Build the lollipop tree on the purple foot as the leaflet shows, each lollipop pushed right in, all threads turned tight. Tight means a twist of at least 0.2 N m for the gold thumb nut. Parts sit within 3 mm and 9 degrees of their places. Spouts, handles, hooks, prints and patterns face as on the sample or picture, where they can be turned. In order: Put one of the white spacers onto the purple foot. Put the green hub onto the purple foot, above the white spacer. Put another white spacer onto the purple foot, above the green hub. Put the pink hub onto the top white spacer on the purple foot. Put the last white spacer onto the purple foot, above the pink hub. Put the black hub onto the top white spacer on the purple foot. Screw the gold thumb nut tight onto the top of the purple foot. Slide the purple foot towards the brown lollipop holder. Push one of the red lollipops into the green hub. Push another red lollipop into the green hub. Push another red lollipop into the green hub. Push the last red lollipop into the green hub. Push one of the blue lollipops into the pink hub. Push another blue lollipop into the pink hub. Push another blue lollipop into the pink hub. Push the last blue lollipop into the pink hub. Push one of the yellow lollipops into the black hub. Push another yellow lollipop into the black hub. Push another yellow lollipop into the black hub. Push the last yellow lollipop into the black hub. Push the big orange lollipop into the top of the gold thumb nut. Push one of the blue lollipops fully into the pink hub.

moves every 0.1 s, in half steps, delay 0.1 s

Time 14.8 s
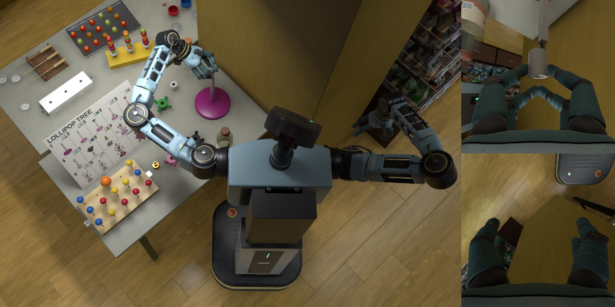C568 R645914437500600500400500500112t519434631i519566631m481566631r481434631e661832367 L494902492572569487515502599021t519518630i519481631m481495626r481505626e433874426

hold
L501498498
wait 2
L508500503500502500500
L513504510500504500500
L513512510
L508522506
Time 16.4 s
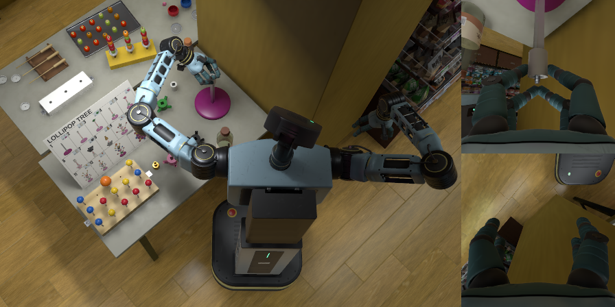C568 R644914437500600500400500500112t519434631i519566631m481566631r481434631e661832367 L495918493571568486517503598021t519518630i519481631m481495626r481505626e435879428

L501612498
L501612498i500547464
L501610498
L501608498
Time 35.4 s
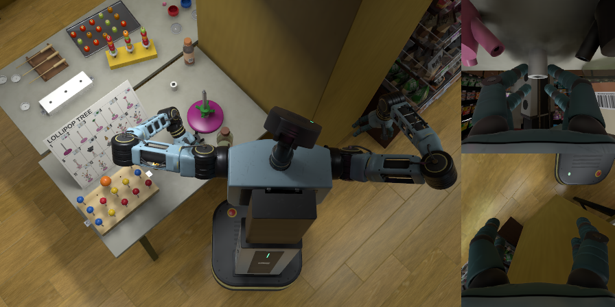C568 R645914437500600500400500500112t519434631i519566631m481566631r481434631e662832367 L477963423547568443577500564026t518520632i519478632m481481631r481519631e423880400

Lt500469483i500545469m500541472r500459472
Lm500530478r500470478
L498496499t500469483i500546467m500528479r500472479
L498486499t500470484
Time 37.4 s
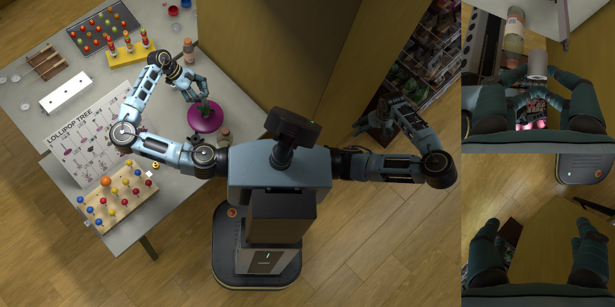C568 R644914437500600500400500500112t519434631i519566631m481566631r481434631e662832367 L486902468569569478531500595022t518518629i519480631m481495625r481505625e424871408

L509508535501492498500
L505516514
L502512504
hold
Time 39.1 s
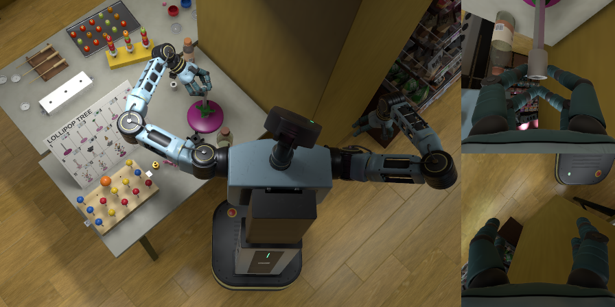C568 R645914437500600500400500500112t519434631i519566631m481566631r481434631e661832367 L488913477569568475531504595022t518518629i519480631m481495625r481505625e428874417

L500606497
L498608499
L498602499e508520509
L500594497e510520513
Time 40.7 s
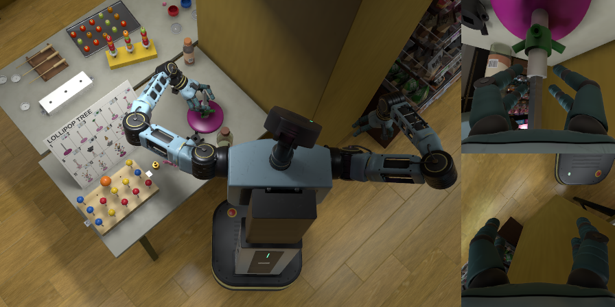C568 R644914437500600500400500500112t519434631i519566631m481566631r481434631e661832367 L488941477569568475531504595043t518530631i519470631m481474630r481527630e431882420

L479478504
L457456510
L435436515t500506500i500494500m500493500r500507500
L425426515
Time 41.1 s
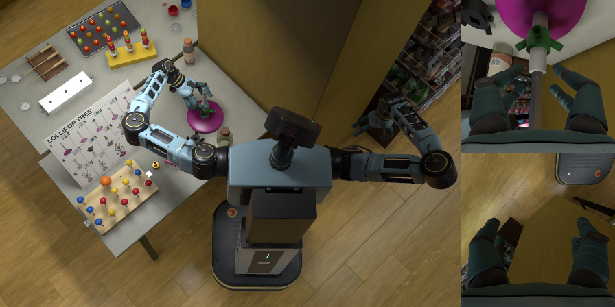C568 R645914437500600500400500500112t519434631i519566631m481566631r481434631e661832367 L484938478569568475531503595043t518530631i519470631m481471631r481529631e430881420

L424430509r500506500
L427450483
L431474449502500501500
L430504405
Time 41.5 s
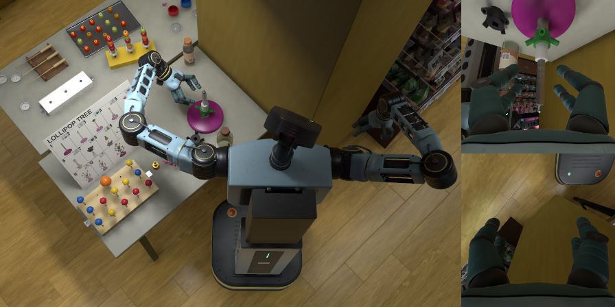C568 R645914437500600500400500500112t519434631i519566631m481566631r481434631e661832367 L472928479569568475531503595054t518535631i519465631m481465631r481535631e429878418

L430526372503500502500
L433544349505502504500
L438554340503502505500
L446566336503502505500
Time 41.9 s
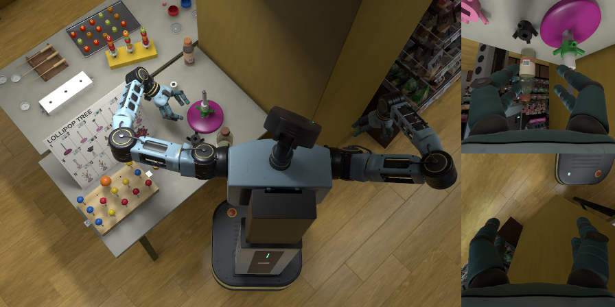C568 R644914437500600500400500500112t519434631i519566631m481566631r481434631e661832367 L461932460568570477530501595055t518535631i519464631m481465631r481535631e422875402

L450572339503502505500
L460576352503502505500
L470576373e504474430
L483566408
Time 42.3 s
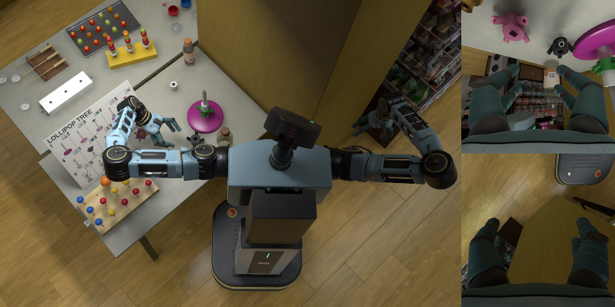C568 R644914437500600500400500500112t519434631i519566631m481566631r481434631e662832367 L453943437566572479531500595055t518535631i519464631m481465631r481535631e420868383

L492552443502500501500
L498532470
hold
L499506494
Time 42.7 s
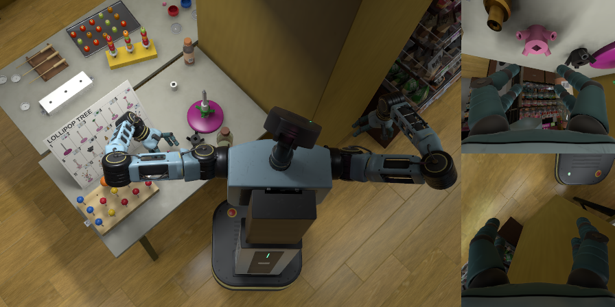C568 R644914437500600500400500500112t519434631i519566631m481566631r481434631e662832367 L452951427565573479531499595055t518535631i519464631m481465631r481535631e421866377

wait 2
L501500498
L501502498
L504512498
L508526496
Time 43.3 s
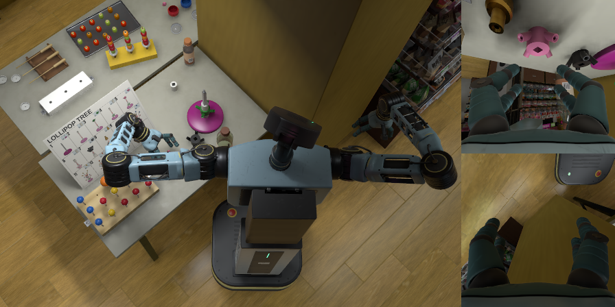C568 R644914437500600500400500500112t519434631i519566631m481566631r481434631e662832367 L452952427565573479531500595055t518535631i519464631m481465631r481535631e421866377

L512548494
L516564492
L516566492
L515556494t501494500i500506500m500506500r500494500
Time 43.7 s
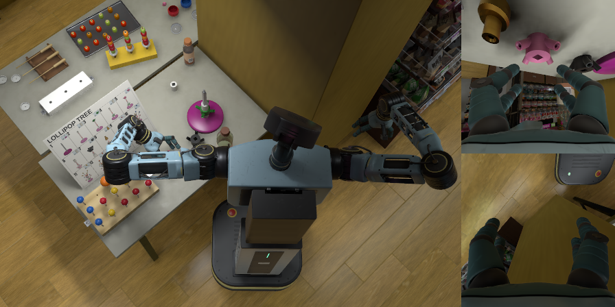C568 R644914437500600500400500500112t519434631i519566631m481566631r481434631e662832367 L453958426565573479531500595055t518535631i519464631m481465631r481535631e420868380

L509536495t501488500i500512500m500512500r500488500
L505518497500500503500t500488500i500512500m500512500r500488500
Lt500488500i500512500m500512500r500488500
Lt500502500i500500499m500512500r500488500
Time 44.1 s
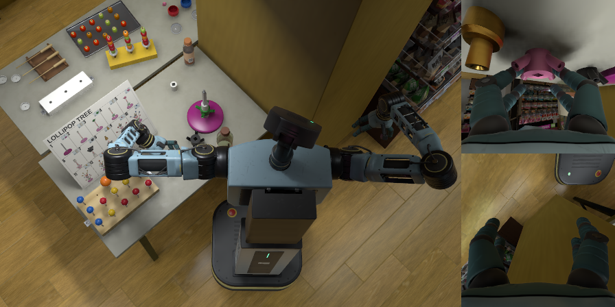C568 R644914437500600500400500500112t519434631i519566631m481566631r481434631e662832367 L455965426565573479531500595038t519527631i519472631m481473631r481527631e420870384

Lt500493498i500512497m500508498r500492498
Lt500480493i500532488m500524489r500477489
Lt500468485i500545475m500535476r500465476
L500498500t500467483i500548471m500533475r500467476
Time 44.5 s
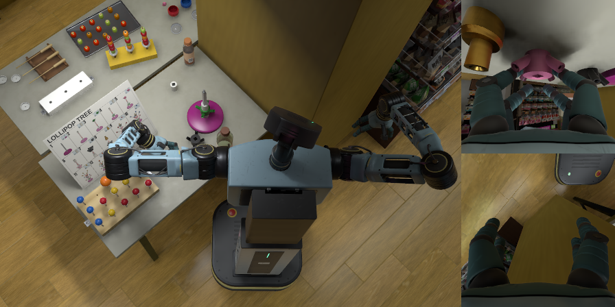C568 R644914437500600500400500500112t519434631i519566631m481566631r481434631e662832367 L455965426565573479531500595036t519525631i519473631m481487629r481513629e420870384

L500486500t500465483i500550469m500526481r500474481
L502468501
L505432507
L510400516
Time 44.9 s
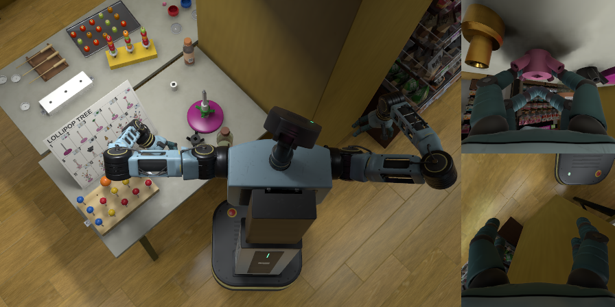C568 R644914437500600500400500500112t519434631i519566631m481566631r481434631e662832367 L455963426565573479531500595034t519524630i519473631m481495625r481505624e420869383

L526372535
L538354555498498499500
L552348576
L561352591498496499500
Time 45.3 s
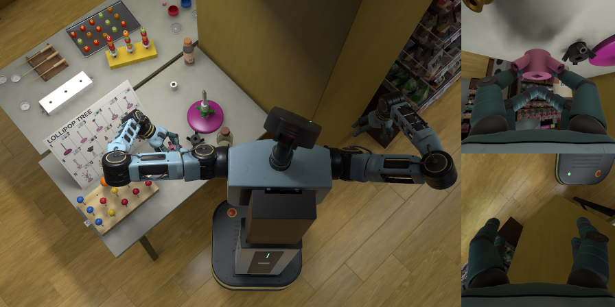C568 R644914437500600500400500500112t519434631i519566631m481566631r481434631e662832367 L458946430564574479531500595034t519524630i519473631m481495625r481505624e421865377

L570358603500496497500
L573364611500494497500
L579370617
L580376621501494498500
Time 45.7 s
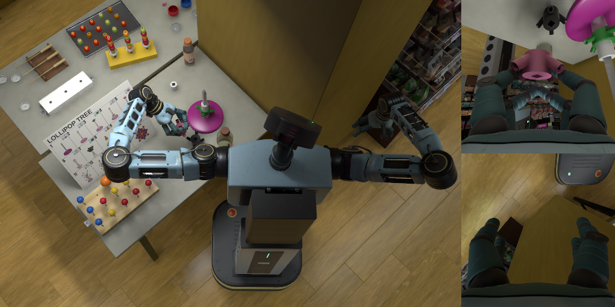C568 R644914437500600500400500500112t519434631i519566631m481566631r481434631e662832367 L467924445565574480529500596034t519524630i519473631m481495625r481505624e420867383

L584386624
L583398621501496498500e527520635
L576424608e532512621
L562452589e534500603
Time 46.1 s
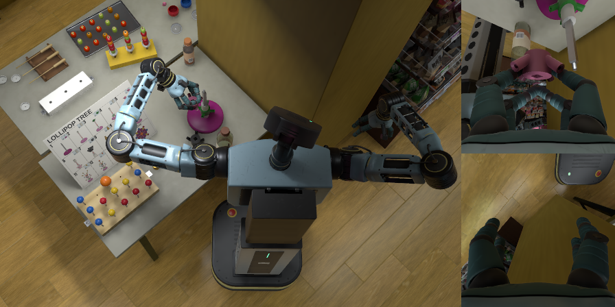C568 R644914437500600500400500500112t519434631i519566631m481566631r481434631e662832367 L479907464565574481527500596034t519524630i519473631m481495625r481505624e422872402

L543486559e525502565
L524508531e514506531
L510516513
hold
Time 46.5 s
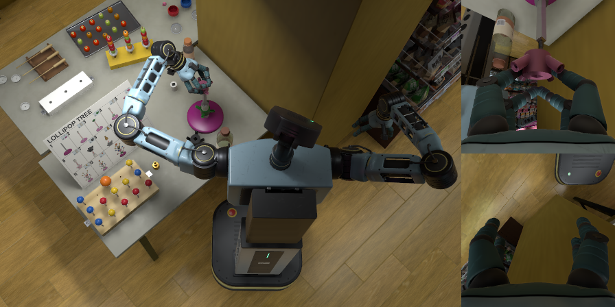C568 R645914437500600500400500500112t519434631i519566631m481566631r481434631e661832367 L488902476566573482526500596034t519524630i519473631m481495625r481505624e427873415

hold
L501502498500498500500
hold
hold
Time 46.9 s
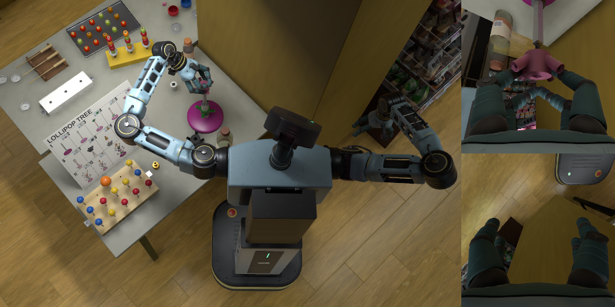C568 R644914437500600500400500500112t519434631i519566631m481566631r481434631e661832367 L488903477566573482526500597034t519524630i519473631m481495625r481505624e427873415

L500508500499494502500
L499516502497492500500
L499528502496492502500
L500536500497494500500
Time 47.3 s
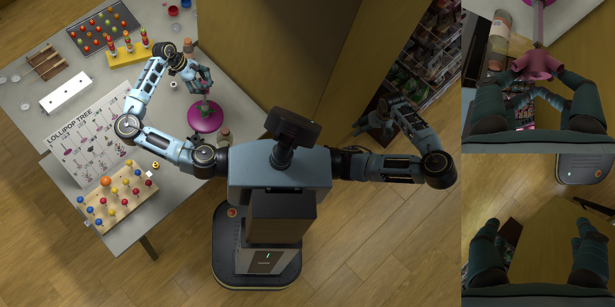C568 R645914437500600500400500500112t519434631i519566631m481566631r481434631e661832367 L488904477566573483524501597034t519524630i519473631m481495625r481505624e427873415

L500548500
L500558497
L500576497
L500592497500498500500
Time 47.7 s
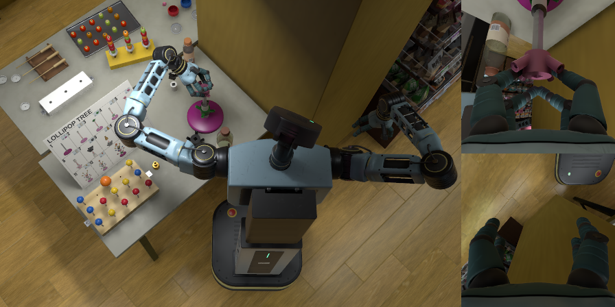C568 R644914437500600500400500500112t519434631i519566631m481566631r481434631e661832367 L488911477566573484521502598034t519524630i519473631m481495625r481505624e426875414

L500600497
L498598499502496501500
L500580497
L500560497t500474490i500541480m500520487r500480487
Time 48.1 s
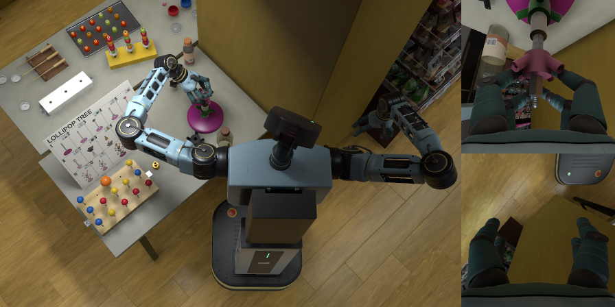C568 R644914437500600500400500500112t519434631i519566631m481566631r481434631e661832367 L488928477567573484520502598034t519524630i519473631m481495625r481505624e427879414

Lt500491497i500515496m500507496r500493496
Lt500501500i500499500m500499500r500501500
L501504498500500500500t500503500i500497500m500497500r500503500
Lt500504500i500495500m500496500r500504500
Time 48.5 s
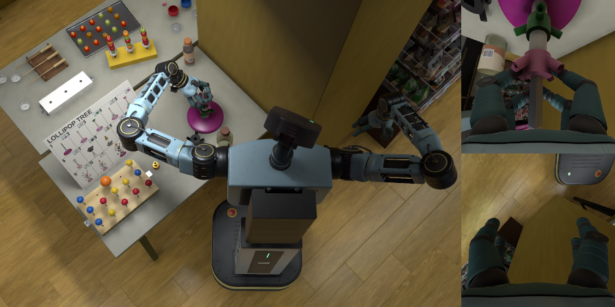C568 R644914437500600500400500500112t519434631i519566631m481566631r481434631e661832367 L488933477566573485519502598037t519525630i519472631m481494625r481506625e427880414

L501498498t500513500i500488499m500478504r500521504
Lm500476505r500524505
Lt500506501i500496500m500478505r500522505
Li500502500m500487502
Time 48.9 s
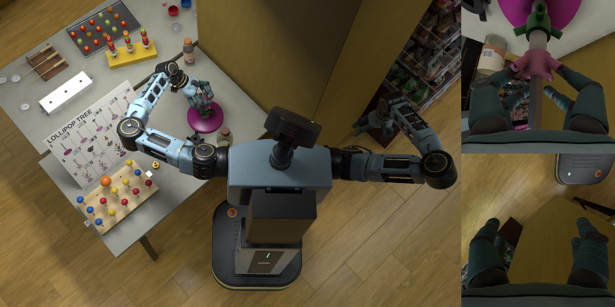C568 R645914437500600500400500500112t519434631i519566631m481566631r481434631e661832367 L488934477567573485520502598057t519536631i519462631m481478629r481522628e427880414

L498496499m500493501r500507501
L490488500t500499500i500502500m500496500
L479476504
L457454510r500502500
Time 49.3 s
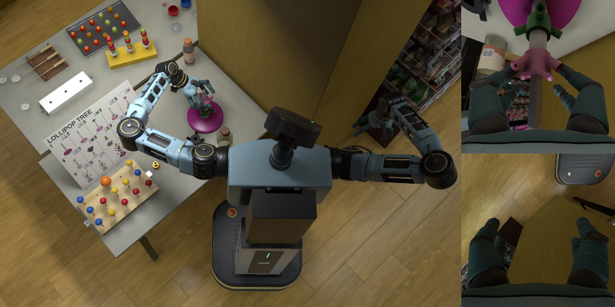C568 R645914437500600500400500500112t519434631i519566631m481566631r481434631e661832367 L488933477567573485520502598056t519536631i519464631m481466631r481534631e427880414

L438432515t500495500i500505500m500505500r500495500
L427422519
L426426523500498503500t500495500i500505500
L425456541499494512500t500497500i500505500m500505500r500495500
